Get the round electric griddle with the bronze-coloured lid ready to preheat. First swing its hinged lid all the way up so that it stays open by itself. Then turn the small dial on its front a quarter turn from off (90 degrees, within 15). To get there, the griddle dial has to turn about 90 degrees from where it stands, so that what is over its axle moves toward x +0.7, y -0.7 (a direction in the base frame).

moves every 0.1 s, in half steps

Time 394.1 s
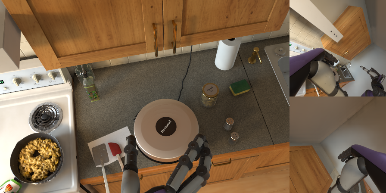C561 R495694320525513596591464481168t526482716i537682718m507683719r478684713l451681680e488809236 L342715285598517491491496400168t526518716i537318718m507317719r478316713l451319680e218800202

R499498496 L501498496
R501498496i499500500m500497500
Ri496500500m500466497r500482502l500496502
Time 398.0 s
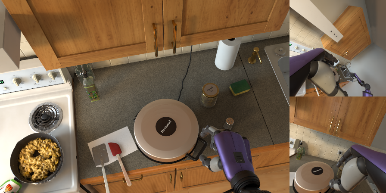C561 R536795351466585540506460591041t527535718i527628719m511576629r483570616l462569604e532808190 L342715285598517491491496400168t526518716i537318718m507317719r478316713l451319680e217800202

R522542480524474491500
R522542480524476491500
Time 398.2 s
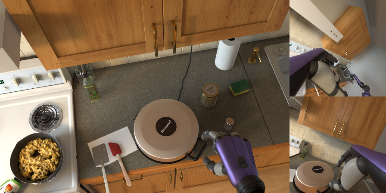C561 R537798350466584543497454589041t527535718i527628719m511576629r483570616l462569604e531810187 L342715285598517491491496400168t526518716i537318718m507317719r478316713l451319680e217800202

R522542478525478489500
R522542478527480490500
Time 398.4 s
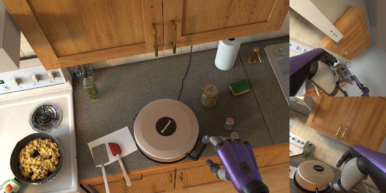C561 R540804348465580549484444581041t527535718i527628719m511576629r483570616l462569604e529812185 L342715285598517491491496400168t526518716i537318718m507317719r478316713l451319680e217800202

R523544476528482491500
R523546476528484491500
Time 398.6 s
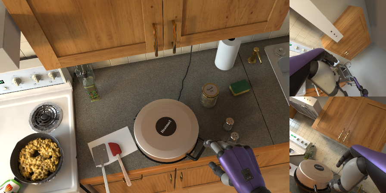C561 R543808346465575556476435572041t527535718i527628719m511576629r483570616l462569604e525815183 L342715285598517491491496400168t526518716i537318718m507317719r478316713l451319680e217800202

R525546477528486491500
R525548477530486491500
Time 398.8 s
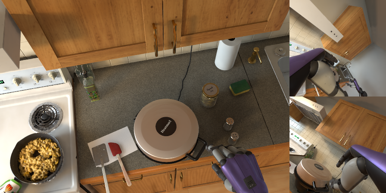C561 R546813343466569563469428562041t527535718i527628719m511576629r483570616l462569604e521818183 L342715285598517491491496400168t526518716i537318718m507317719r478316713l451319680e217800202

R523554476530488493500
R521562482530488493500
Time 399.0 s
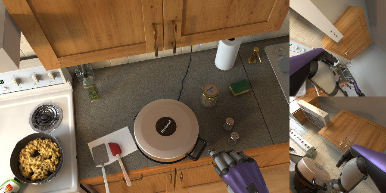C561 R548816342465563569465423553041t527535718i527628719m511576629r483570616l462569604e517820184 L342715285598517491491496400168t526518716i537318718m507317719r478316713l451319680e217800202

R515574494528490493500
R505584510523492493500
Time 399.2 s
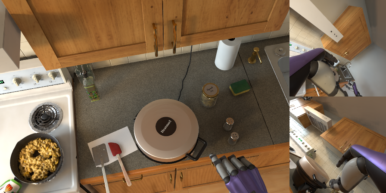C561 R550825340464553577460417538041t527535718i527628719m511576629r483570616l462569604e515821188 L342715285598517491491496400168t526518716i537318718m507317719r478316713l451319680e217800202

R496578524512496496500
R488560530503498499500
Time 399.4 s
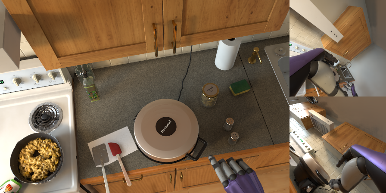C561 R551833343464546581459414530041t527535718i527628719m511576629r483570616l462569604e513820194 L342715285598517491492496400168t526518716i537318718m507317719r478316713l451319680e217800202

R489532520495498496500
R494508506
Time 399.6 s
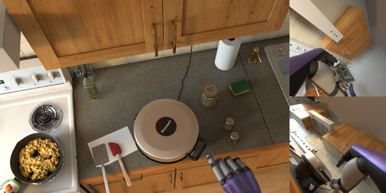C561 R549838346463545581459414529041t527535718i527628719m511576629r483570616l462569604e513819197 L342715286598517491492496400168t526518716i537318718m507317719r478316713l451319680e217800202

hold
hold
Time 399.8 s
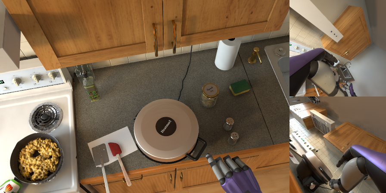C561 R549838346463547580457415531041t527535718i527628719m511576629r483570616l462569604e513819197 L342715285598517491491496400168t526518716i537318718m507317719r478316713l451319680e217800202

R484512505t500509500i500497500
R468524514t500510500i500495500
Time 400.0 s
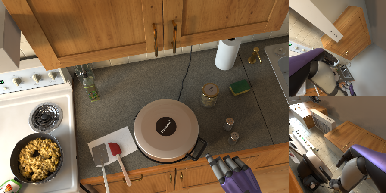C561 R548839346464549580457416532038t527537718i527627719m511576629r483570616l462569604e513819196 L342715285598517491491496400168t526518716i537318718m507317719r478316713l451319680e217800202

R459532526499502502500t499510500
R461530533t499508500i499495500
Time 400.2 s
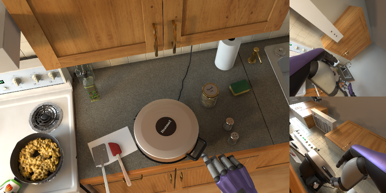C561 R544842349464549580458415532029t527545718i527624719m511576629r483570616l462569604e510820198 L342715285598517491491496400168t526518716i537318718m507317719r478316713l451319680e217800202

R466528537498502499500t499507500i499495500
R476526534t500506500i499495500
